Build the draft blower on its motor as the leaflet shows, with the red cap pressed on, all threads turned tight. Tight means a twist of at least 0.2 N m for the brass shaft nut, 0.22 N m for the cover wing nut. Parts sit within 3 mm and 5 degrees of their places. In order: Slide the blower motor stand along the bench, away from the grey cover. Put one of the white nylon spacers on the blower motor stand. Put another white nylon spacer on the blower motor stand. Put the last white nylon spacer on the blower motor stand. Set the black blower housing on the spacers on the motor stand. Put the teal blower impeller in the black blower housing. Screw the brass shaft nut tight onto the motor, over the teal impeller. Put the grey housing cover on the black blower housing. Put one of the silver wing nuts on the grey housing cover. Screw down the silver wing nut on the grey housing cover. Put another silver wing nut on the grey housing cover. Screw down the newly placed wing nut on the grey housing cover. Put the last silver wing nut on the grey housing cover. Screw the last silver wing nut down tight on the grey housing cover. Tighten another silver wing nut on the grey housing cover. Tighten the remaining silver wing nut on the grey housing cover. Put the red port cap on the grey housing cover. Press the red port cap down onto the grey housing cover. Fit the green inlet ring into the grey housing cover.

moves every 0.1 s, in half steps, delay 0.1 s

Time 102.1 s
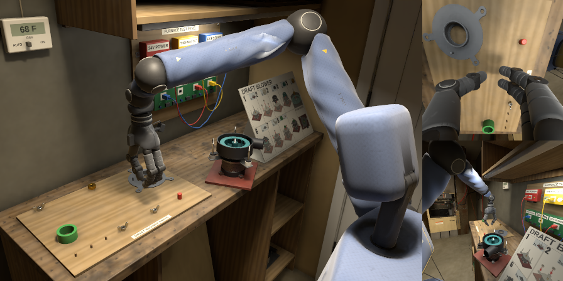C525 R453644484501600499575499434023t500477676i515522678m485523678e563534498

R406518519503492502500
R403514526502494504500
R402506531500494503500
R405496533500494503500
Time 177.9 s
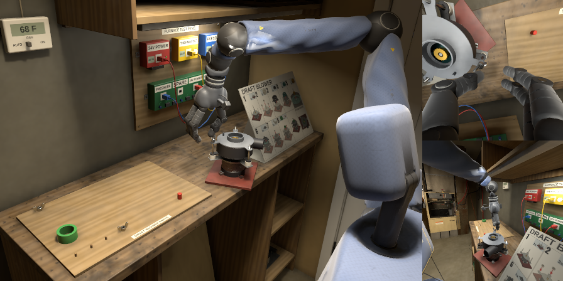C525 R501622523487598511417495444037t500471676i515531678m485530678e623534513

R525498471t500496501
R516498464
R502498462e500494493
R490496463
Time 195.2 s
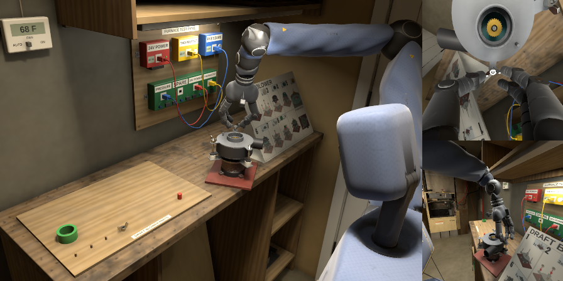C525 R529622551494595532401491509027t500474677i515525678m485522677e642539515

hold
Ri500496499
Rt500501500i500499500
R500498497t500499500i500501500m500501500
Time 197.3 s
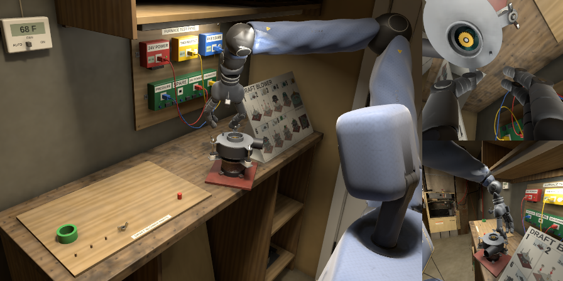C525 R516621548494594532401490509040t500467677i515531678m485530678e630535513

R513496529504498505500e527518514
R524496525502500501500e528516513
R531498515498500499500e523512509
R533500502496500495500
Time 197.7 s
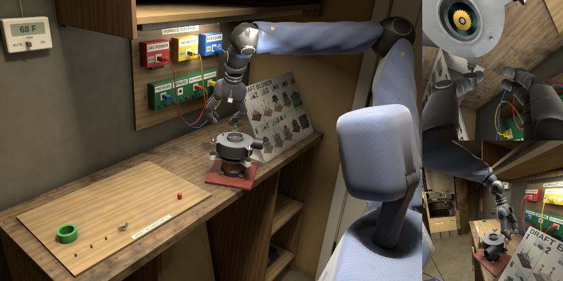C525 R518621554491593535401487509037t500471676i515531678m485530678e634537515

R533500489495500494500t500496501
R525500476496500495500t500495501
R516500467t500494501
R502498462t500494501
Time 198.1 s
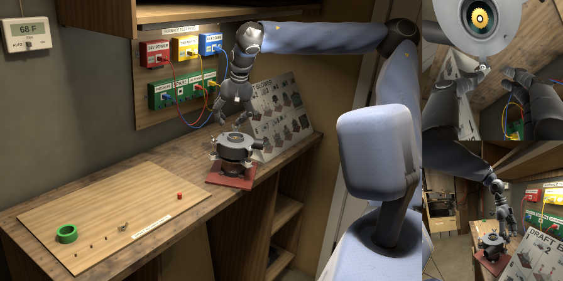C525 R524621553494595532401490509037t500471676i515531678m485530678e638538515

R491496461
R476496468e477488494
R469496478e470488493
R466498493t500503499
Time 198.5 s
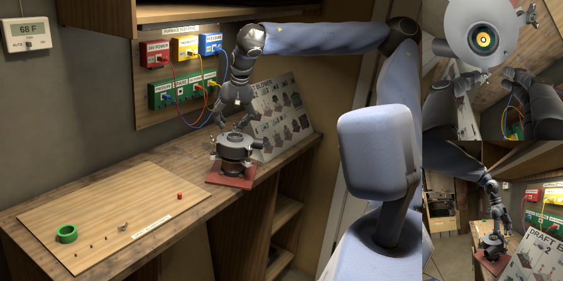C525 R523621546494595532401491509045t500463677i515531678m485530678e636536513

R467498506t500504499
R474498519502500504500t500506499
R484496526505500506500t500506499
R501496530505498506500t500506499
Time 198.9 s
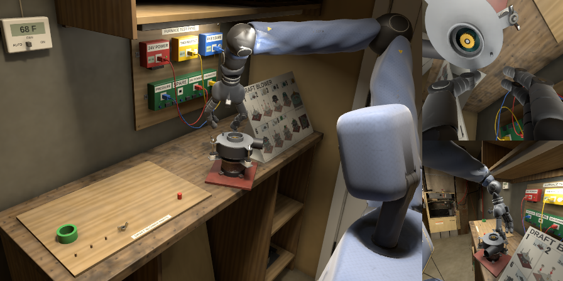C525 R516621547494594532401490509044t500464677i515531678m485530678e630535513

R511496533505498506500t500505499
R522498528503500502500t500502500e529514508
R530498517500500497500e522508504
R532498503496500495500t500497501e518506503
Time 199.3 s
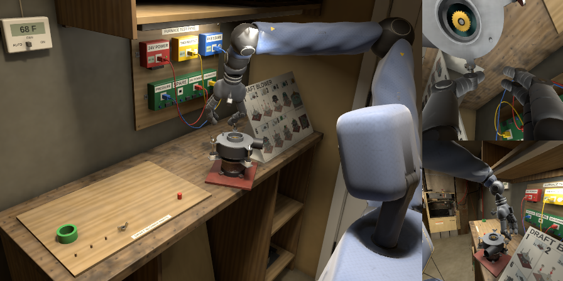C525 R518621554490593535401487509035t500473675i515531678m485530678e634538515

R532500493495500494500t500495501
R528500481t500494502
R519500470t500492502
R508498461t500492502
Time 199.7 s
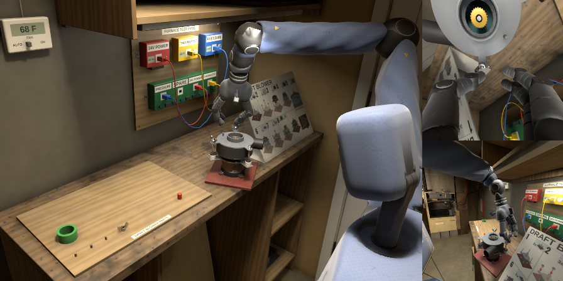C525 R524621554494595532401490509035t500473675i515531678m485530678e638538515

R494498461
R478496465t500497500
R470498473e470488493
R467498488t500502499
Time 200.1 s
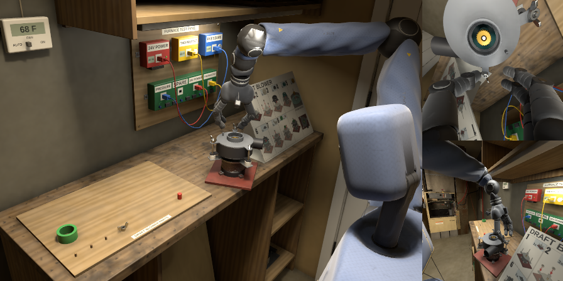C525 R523621547494594532401490509044t500463678i515531678m485530678e637537514

R467498501t500504499
R472498515500500503500t500505499
R483496524504500505500t500506499
R496496529505498506500t500507499
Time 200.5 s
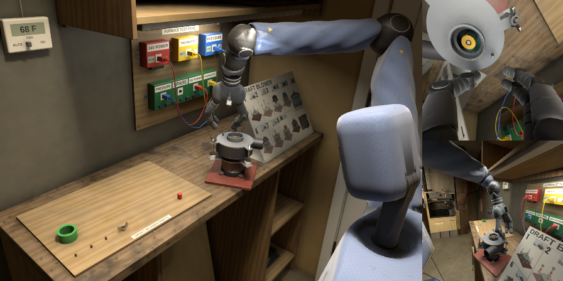C525 R517621547494594532401490509045t500463677i515531678m485530678e631535513

R507496532505498506500
R519496528t500504500
R526498521500500500500t500501500e524510505
R533498509498500496500t500498501
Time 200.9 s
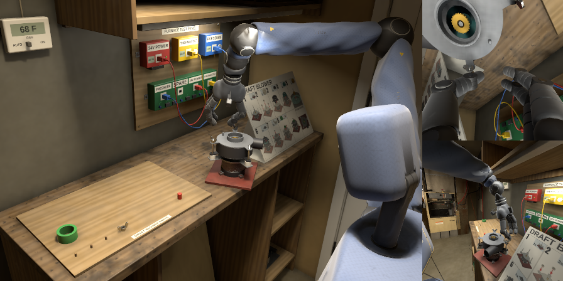C525 R517621553490593534401487509036t500472676i515531678m485530678e634538516

R532498496496500492500t500496501
R529500484t500494502
R523500472t500493502
R511500464t500492502
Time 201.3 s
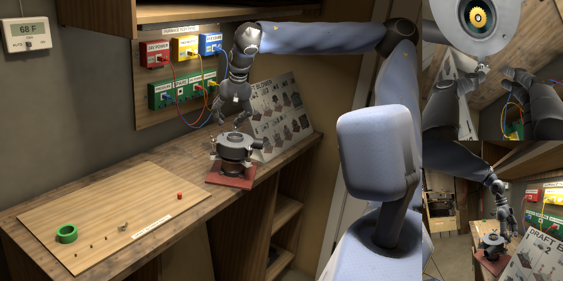C525 R523621554494594532401490509034t500474675i515531678m485530678e637538515

R498498462t500493501
R482496463
R472496470e473488496
R467498484e468490497
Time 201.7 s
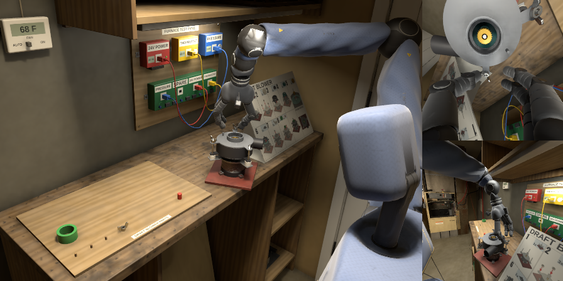C525 R524622547494594533401490509044t500464677i515531678m485530678e637537514

R465498497t500503499
R470498511t500504499
R479498522502500504500t500505499
R492496529505500506500t500506499
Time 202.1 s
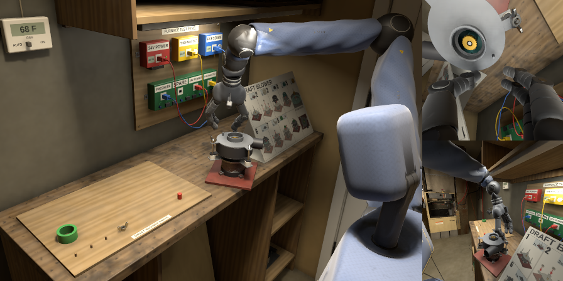C525 R517622546494594532401491509044t500463677i515531678m485530678e630535513

R504496532505498506500t500506499
R515496530
R527498524t500501500e529512508
R531498512500500497500
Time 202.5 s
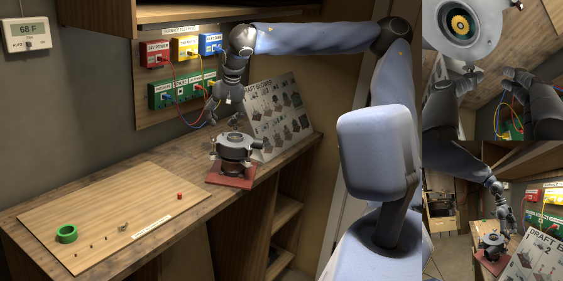C525 R517621553491593534401487508037t500471676i515531678m485530678e633537516

R534498500496500495500t500497501
R531500488496502495500t500496501
R526500477t500494502
R514500466498500499500t500493502
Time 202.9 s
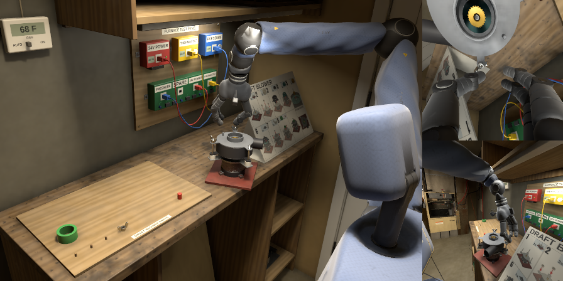C525 R523622554493594533401490509034t500473675i515531678m485530678e637538515

R502498460t500493502
R488496462t500494501e489490492
R480496469
R484496481t500500499
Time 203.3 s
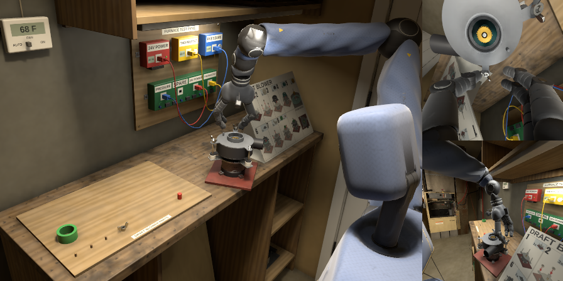C525 R524622548494595532401490509043t500465678i515531678m485530678e638537514

R493498493500500500500t500503499
Rt500505499
Rt500506499
Rt500506499
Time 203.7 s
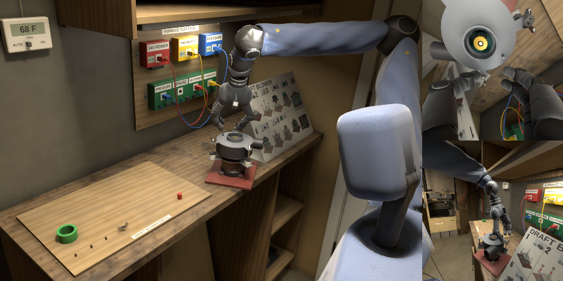C525 R523622545494595532401491510045t500463677i515531678m485530678e636536513

Rt500507499
hold
Rt500507499
hold
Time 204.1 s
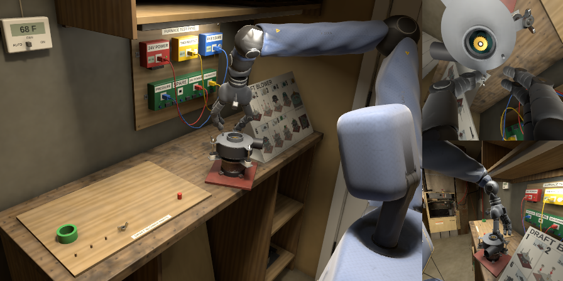C525 R522622545494595532401491510042t500466677i515531678m485530678e636536513

hold
hold
hold
Rt500503499
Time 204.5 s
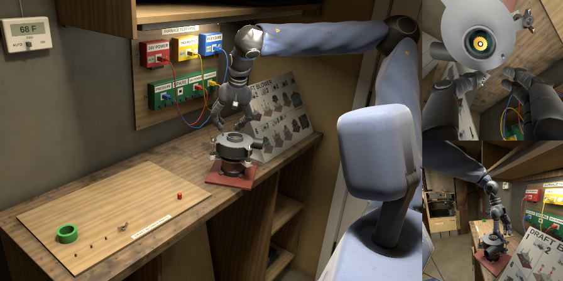C525 R522622545494595532401491510039t500469677i515531678m485530678e636536513

R501492498
R507486500
R507480497t500502499
R502474494t500499500
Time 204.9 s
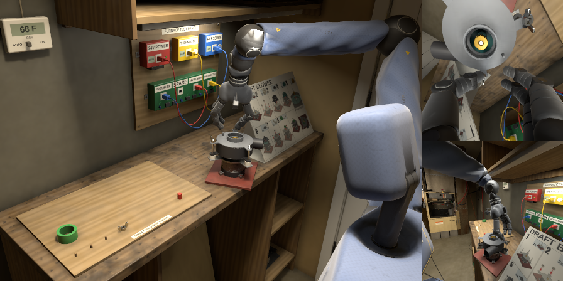C525 R523621546494595532401491509037t500471676i515531678m485530678e637536513

R491474479498498499500t500497500
R474480457500496497500t500497501e474482484
R455486433498492496500e458476480
R440488413495488497500e444474479
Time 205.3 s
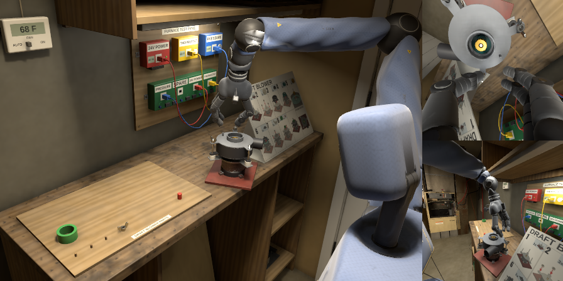C525 R521617542494595531401491508039t500469676i515531678m485530678e634533510

R432492402493486495500e435476481
R430496398492484494500e430480482
R431504401490482493500e427486485
R428510404489482495500e426490486
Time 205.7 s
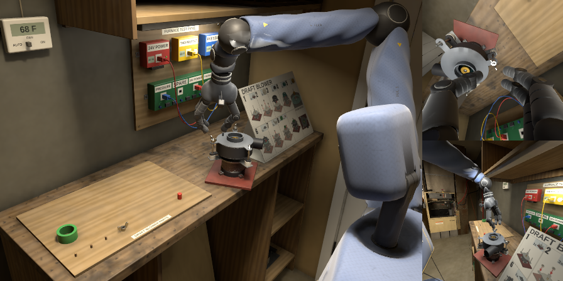C525 R507615522495596527400496498040t500468677i515531678m485530678e620526504

R427516406489480495500e425494488
R427520406489478495500e423500491
R428526409489478495500e422506496
R428532412488478496500e421510497
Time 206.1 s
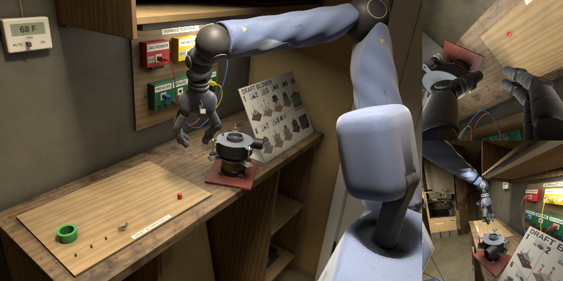C525 R491619502497598520401500484040t500468677i515531678m485530678e603524500

R427536413488478496500e421514500
R427540413488480496500e418518498
R428542412490480497500e416522497
R428542412488480499500e418524498
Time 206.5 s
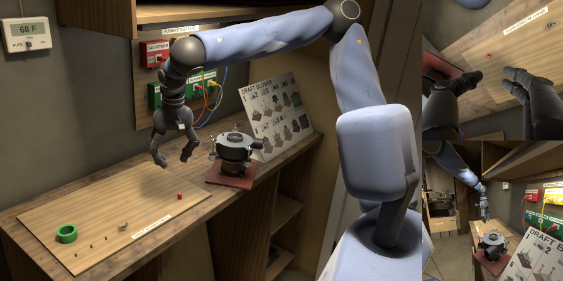C525 R476627483499599512405503469040t500468677i515531678m485530678e584525497

R430542413488480499500e416526494
R428542412490482500500e414528490
R428542414491484499500e414530485
R431540414493486500500e417532482
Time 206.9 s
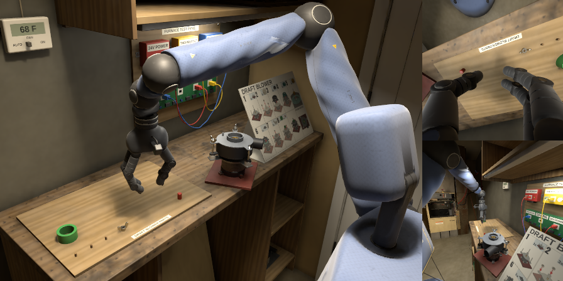C525 R460637464500600505411502455040t500468677i515531678m485530678e566530494

R442534426494488501500e432528486
R458524445494492501500e451522489
R474512467496496502500
R490504486
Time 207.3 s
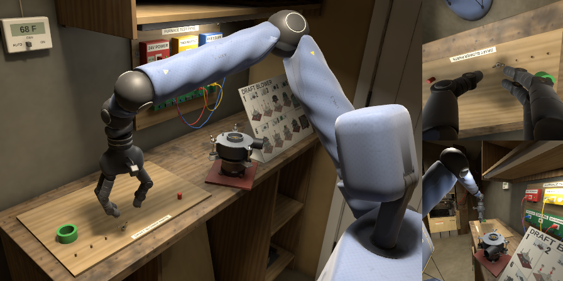C525 R448644449501600501415501448040t500468677i515531678m485530678e550534488

hold
hold
R498514499
R497530498
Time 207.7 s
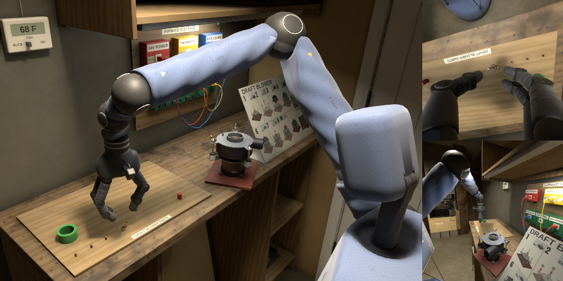C525 R447645447500600500415500447040t500468677i515531678m485530678e549535488

R496538499
R498538499500498500500
R500532497
R500526497
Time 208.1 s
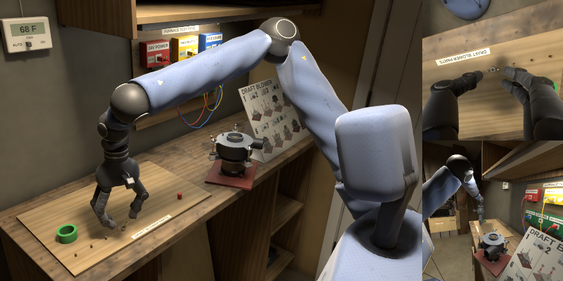C525 R446653447500600500415500447040t500468677i515531678m485530678e546539491

R500512497
Re498500499
hold
hold
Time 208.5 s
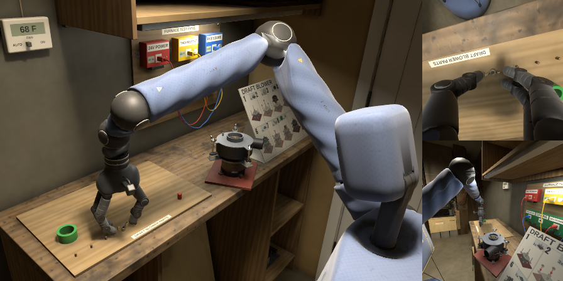C525 R446657447500600500416500446040t500468677i515531678m485530678e545541492

R501498498t500504500i500496500m500496500
Rt500505500m500495500
Rt500505500i500496500m500495500
Rt500504500i500496500m500496500
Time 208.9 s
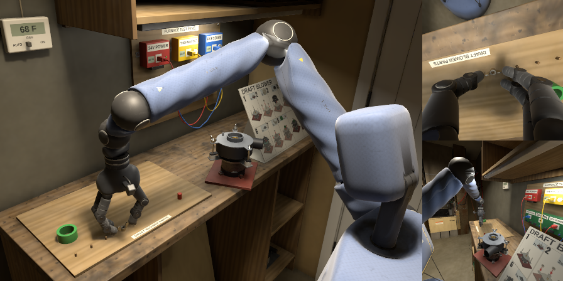C525 R446656447500600500416500446034t500471677i515528678m485527678e545540492

Ri500498500m500498500
Rt500505498i500496499m500497499
Rt500508497i500494498m500495498
hold
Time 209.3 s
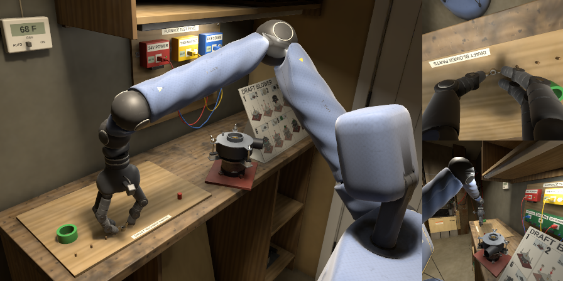C525 R446656447500600500416500446028t500474677i515526678m485524678e545540492

R500496497i500493498m500496499
R500484497t500505499i500492498
R504472501
R519468511
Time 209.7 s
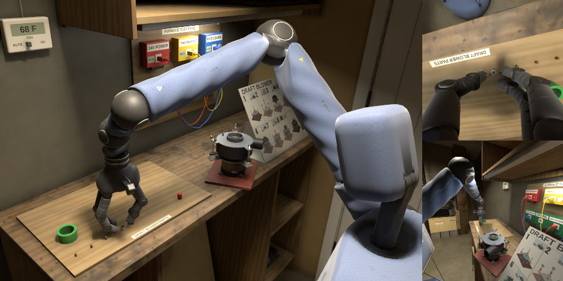C525 R446655447500600500416500446024t500476676i515527678m485519676e546540492

R537470527
R562464547e568480532
R581456563e594474537
R593448569t500504499e605476538
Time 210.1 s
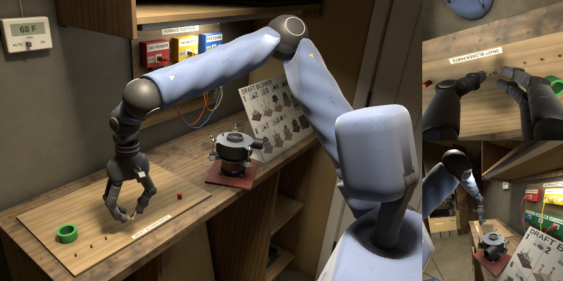C525 R454649454500600500416500446024t500476676i515527678m485518676e556536496

R595446570i500493498m500501500e608480535
R593446569501498498500m500501501e608482528
R592444571t500504499i500494499e607482522
R593442569t500503499e607484515
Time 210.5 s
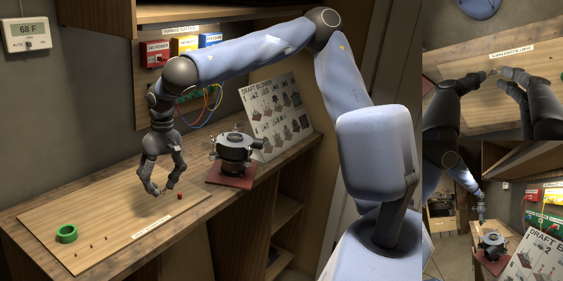C525 R474638469499600500416499446024t500476676i515527678m485519676e580531504

R594442568m500501500e606486510
R596444569t500502499i500495498e604490506
R595446570501498498500t500502500i500496499e602492502
R595452570t500502500m500502501e599498499
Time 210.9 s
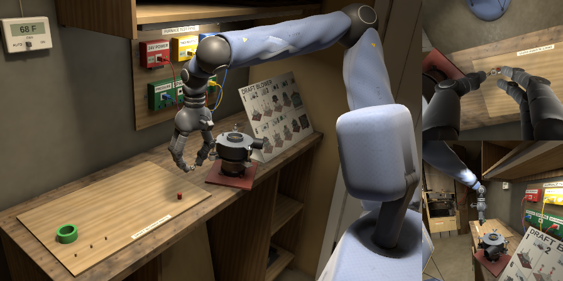C525 R494626485499600500416499446025t500476676i515527678m485520677e605529507

R595458570t500504499i500494499m500500501e593502500
R592470568e585506502
R587480567i500495499m500499500e578510501
R585490566502500497500t500502500e573518505
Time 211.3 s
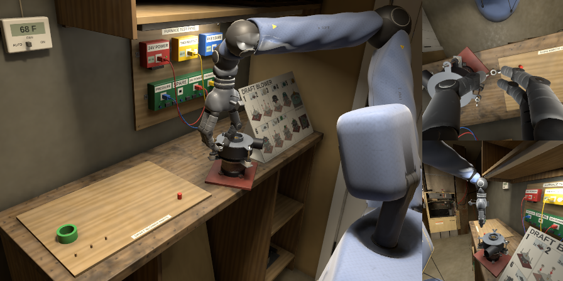C525 R515618500498600499417498445025t500475677i515526678m485521678e627530508

R581498563i500496499m500501500e567522509
R564502551t500501500e551518507
R546504535i500497499e535514506
R523502516m500501500
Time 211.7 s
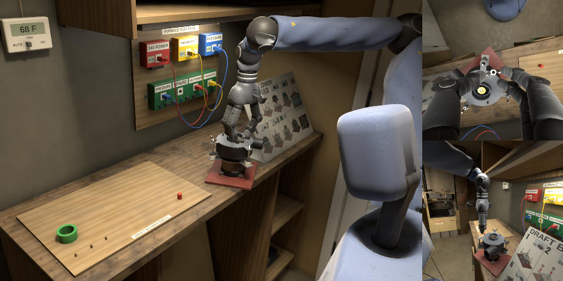C525 R531618514499600499417499445026t500475677i515526678m485521678e643534510

hold
Rm500501500
hold
R502498497
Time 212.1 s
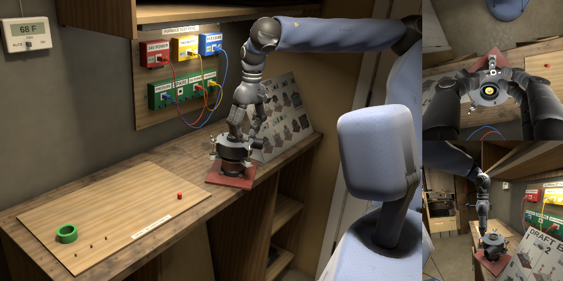C525 R534618516500600500417500445027t500475677i515526678m485522678e645535510

R507500493
R512502487
R510504485
R507506490
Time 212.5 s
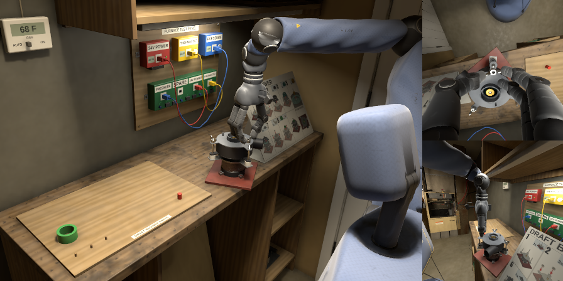C525 R536619515500600500417500445027t500475677i515526678m485522678e646535510

R505510493
R502510497
R500510497
R500508497
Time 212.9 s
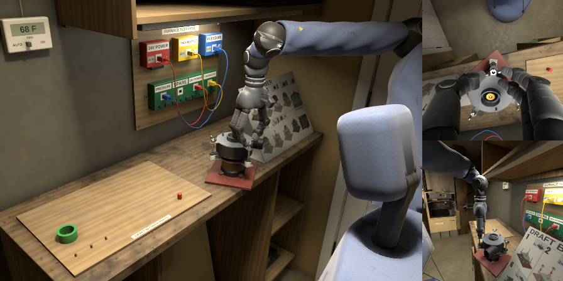C525 R537621514500600500417500445027t500475677i515526678m485522678e647537511

R501504496
R501500496
hold
hold
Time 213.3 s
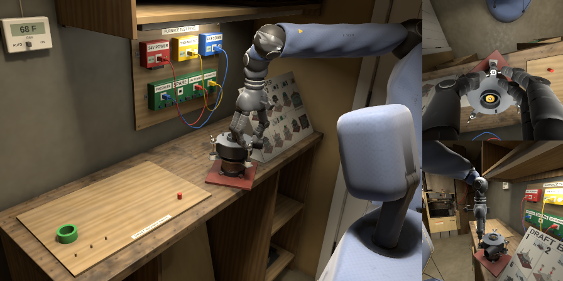C525 R537623514500600500417500445028t500474677i515527679m485522678e647538512

Rt500501500i500499500
Rt500501500i500500501
Rt500498500i500502500m500502500
Rt500497500i500503500m500503500
Rt500495500i500504499m500505500
Rt500494500i500505500m500507500
Ri500501499
Rt500498499
